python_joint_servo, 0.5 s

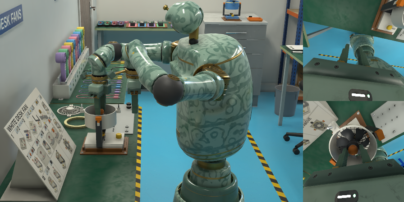R joints 101 19 -84 98 129 -118 -30, 480 -39 158, 0 0 -100, -51 -86 0, 36. L joints 116 50 -82 131 152 -121 114, 367 184 242, -1 -1 -100, -18 -98 1, 26. Torso joints 247. Base. Camera 577 1683 807, -17 -93 -33, -98 17 1
right.servo_j([1.764, 0.331, -1.470, 1.718, 2.260, -2.053, -0.532])
right.gripper.move(0.036)
left.servo_j([2.031, 0.878, -1.426, 2.290, 2.654, -2.115, 1.994])
left.gripper.move(0.026)
torso.move(0.247)
base.move(0.000, 0.000, 0.000)

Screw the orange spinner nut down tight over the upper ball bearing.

right.servo_j([1.613, 0.304, -1.285, 1.716, 2.287, -2.300, -1.390])
left.servo_j([2.033, 0.878, -1.426, 2.290, 2.656, -2.115, 1.995])
